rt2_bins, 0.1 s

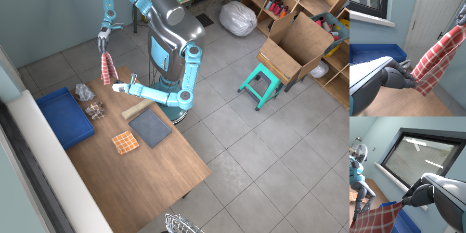R 505 -80 364, 39 49 -78, 68 42 60, 0, tips 12 43 125, 17 51 125, 3 50 125. L 500 38 194, -33 -76 -57, -94 31 12, 0, tips 17 -41 126, 26 -49 125, 5 -46 125. Base. Camera 932 908 1505, -39 -31 -87, -78 61 13

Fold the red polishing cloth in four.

0 125 124 125 126 134 121 255 128 128 128 128 128 128 128 128 128 125 131 130 139 123 130 254 128 128 128 128 128 128 128 128 128 128 128 128
